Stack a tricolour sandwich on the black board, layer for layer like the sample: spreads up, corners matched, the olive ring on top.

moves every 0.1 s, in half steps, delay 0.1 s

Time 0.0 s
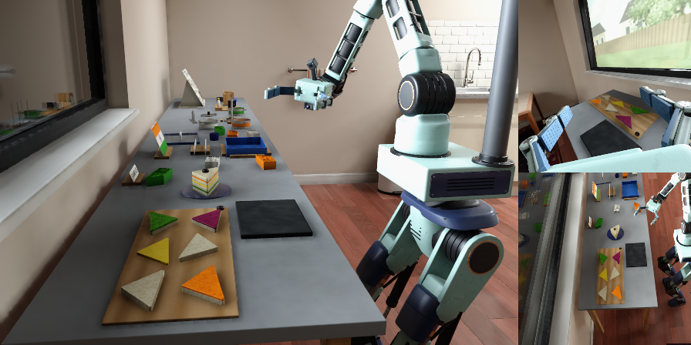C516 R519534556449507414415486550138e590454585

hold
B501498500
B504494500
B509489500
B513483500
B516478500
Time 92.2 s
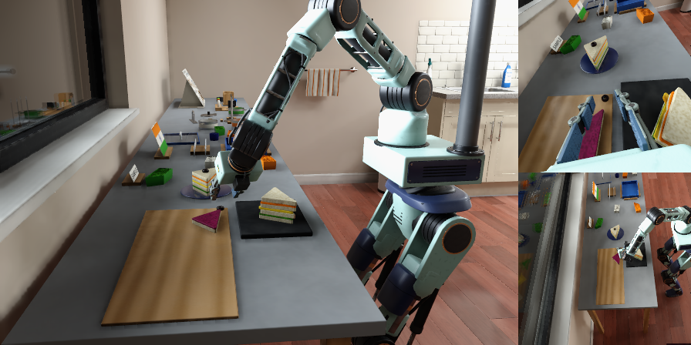C516 R477592528474564572594500535041e539480515

R489538529
R493532515
R497518506
hold
R500502500
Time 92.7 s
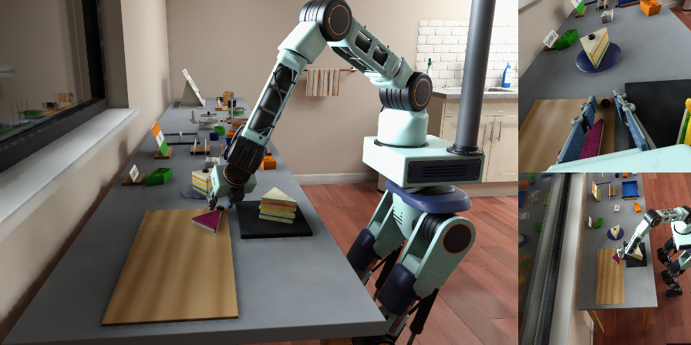C516 R474600534473564572594500535038e535485515

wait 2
R500500500
R500500502500500500490
R500500502500500500490
R500500500500500500481
hold
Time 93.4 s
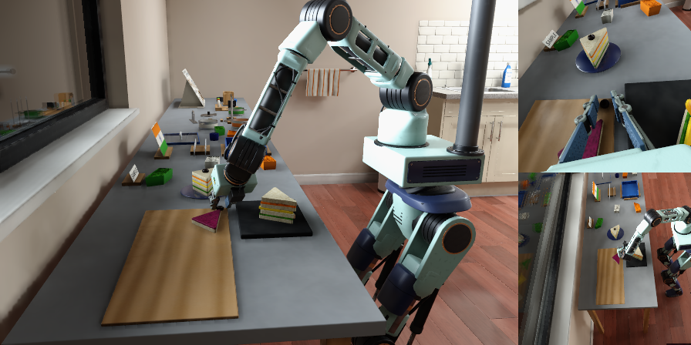C516 R474600534473564572594500535028e535485515

hold
hold
hold
hold
R500478500
R500458500
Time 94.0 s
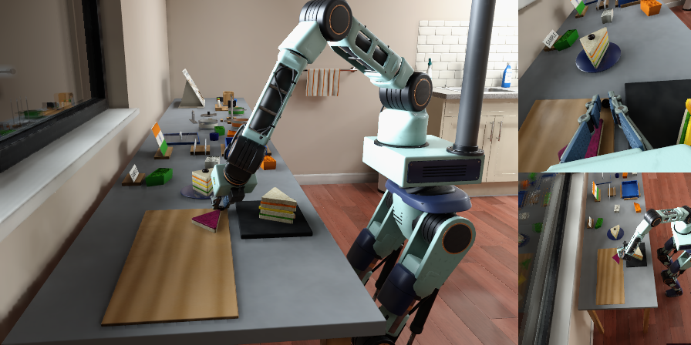C516 R474600534473564572594500535019e535485515

R500452500
R500460502
R500476502
R500492500
hold
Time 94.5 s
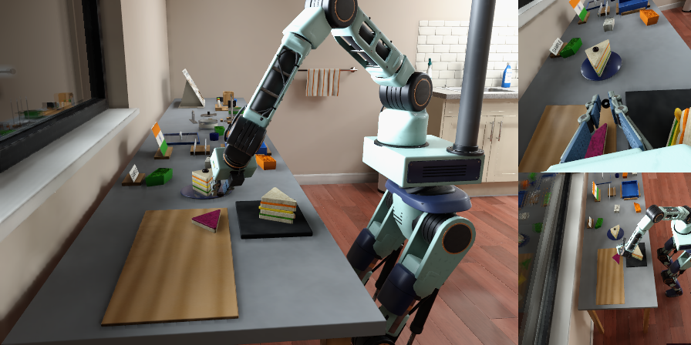C516 R474590534473565572594500535019e539478518

hold
R509478495500498500500
R520452491500494500500
R535432486500492500500
R550428482502490500500
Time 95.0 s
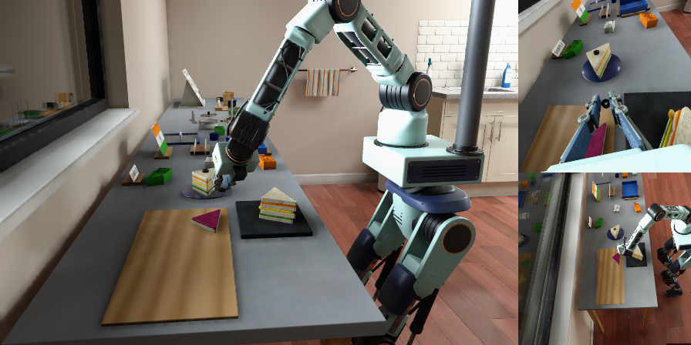C516 R476585533472565571593500537019e542473519

R565438479502486500500
R576454473502484498500
R583474468502482498500
R586490462502478500500
R587498456502476500500
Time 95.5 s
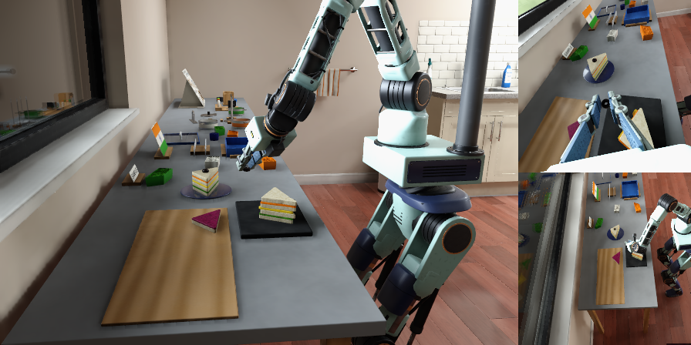C516 R494571527462564567587500550019e558458522

R583502454500478500500
R580510449500478498500
R574516448502478498500
R559516455502482500500
R540512468500488500500
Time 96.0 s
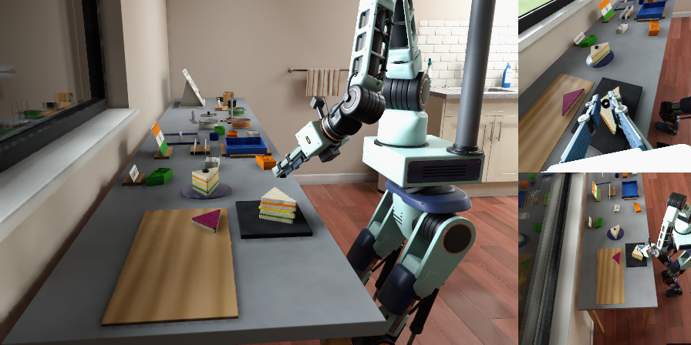C516 R517572514447563557573500568019e570454519

R521506485500494498500
hold
R500502500
hold
R498502502
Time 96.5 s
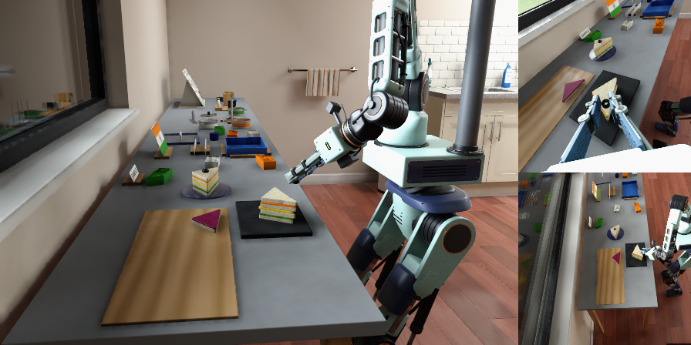C516 R522574510444563554569499573019e573454517

R486510512
R474520524
R466526531
R464528532
R471528529
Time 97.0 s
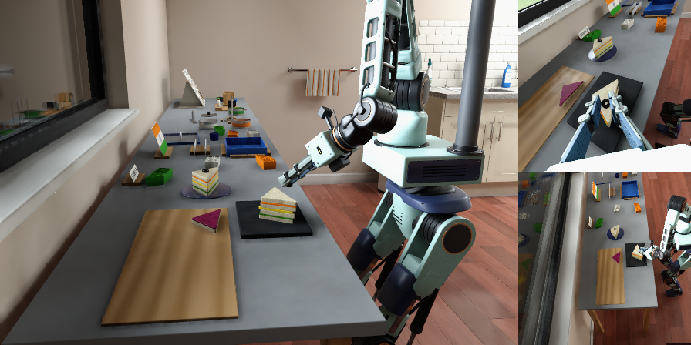C516 R517577514444563554569499573019e570456517

R478528521
R488526512
R493520507
R497510504
hold
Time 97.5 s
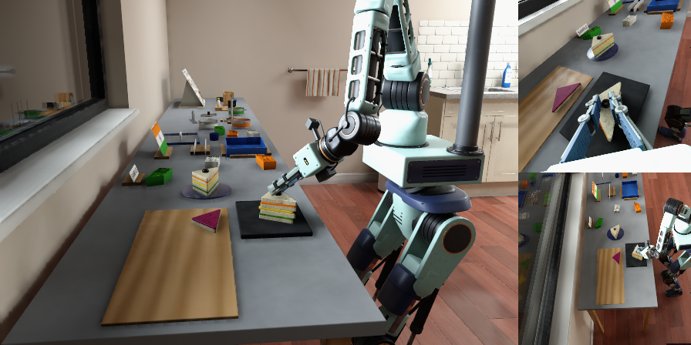C516 R512584519444563554569499573019e565460514

R500500500
hold
R500500500498500500519
hold
R500500500
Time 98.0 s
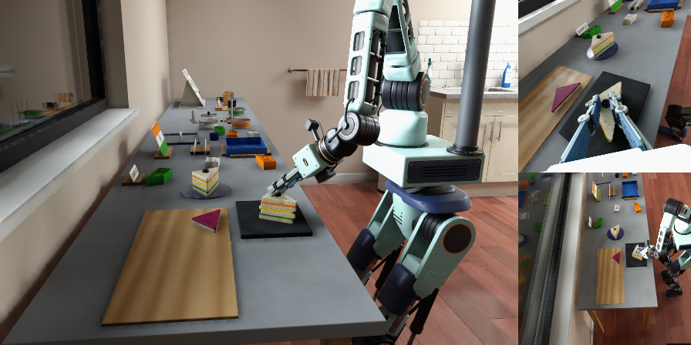C516 R512585519444563553569500573022e565460514

hold
hold
hold
R505476493
R513452486500500502506
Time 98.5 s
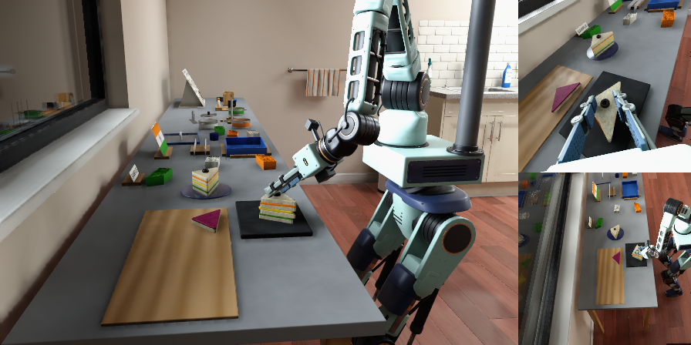C516 R512584519444563553569500573038e565459514

R522432479500500502500
R526424476502500500514
R531416471
R534416467500500500510
R529428473
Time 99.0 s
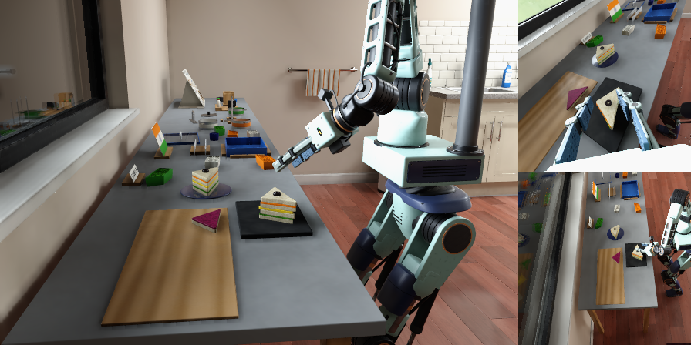C516 R519564512443563553568500573056e574450524

R520448481
R510474490
hold
hold
hold
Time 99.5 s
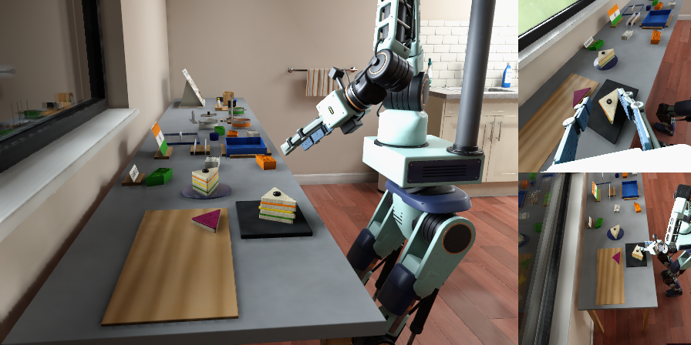C516 R523555509443563553568500573060e580446530

hold
hold
hold
hold
hold
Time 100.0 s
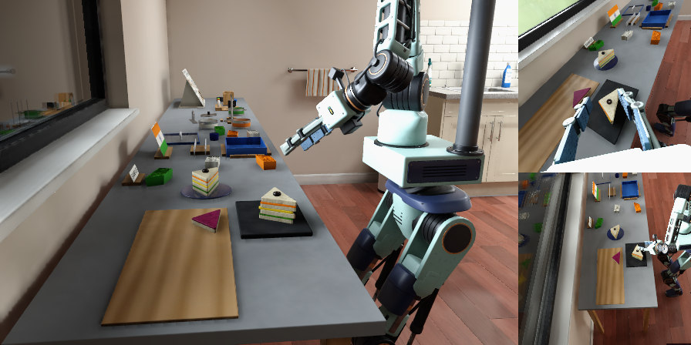C516 R523555509443563553568500573060e580446529

hold
hold
hold
hold
hold
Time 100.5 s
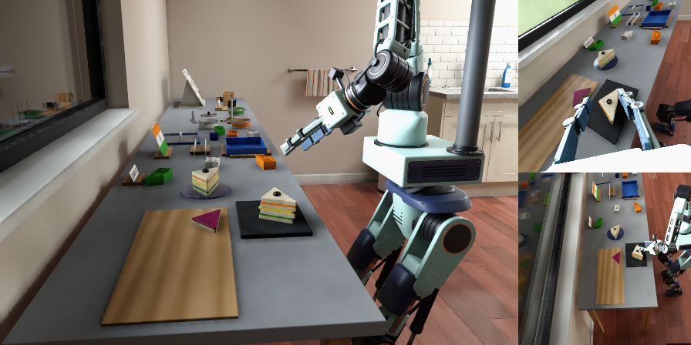C516 R523555509443563553568500573060e580446529

done
